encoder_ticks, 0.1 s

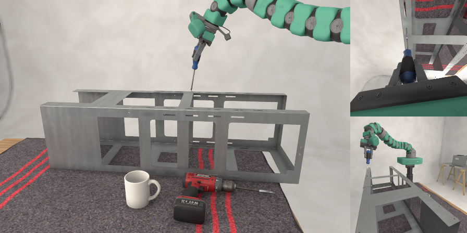R joints 79 30 -17 -7 13 32 -54, 574 -619 1160, 43 -12 -89, -16 97 -21, 29. Torso joints 476. Camera 520 536 1257, 12 -95 -30, -99 -12 0
2945,2389,1860,1966,2196,2409,1437,29,476

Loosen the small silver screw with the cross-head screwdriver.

2980,2386,1832,1968,2173,2403,1534,19,476
